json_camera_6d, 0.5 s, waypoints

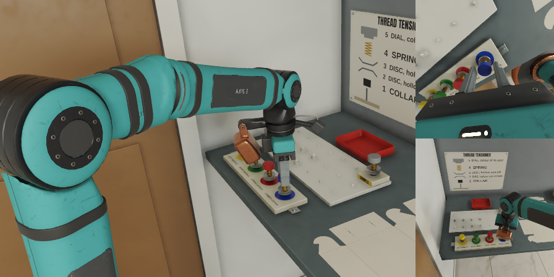R 184 91 985, 14 89 43, -3 44 -90, 38. Camera 600, -14 -89 -43
{"arm": {"position": [0.184, 0.091, 0.985], "rotation": [0.990, -0.111, -0.088, -0.030, 0.442, -0.896], "gripper": 0.038}}

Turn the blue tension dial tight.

{"arm": {"position": [0.185, 0.092, 0.986], "rotation": [0.930, -0.265, 0.254, 0.341, 0.369, -0.865], "gripper": 0.021}}
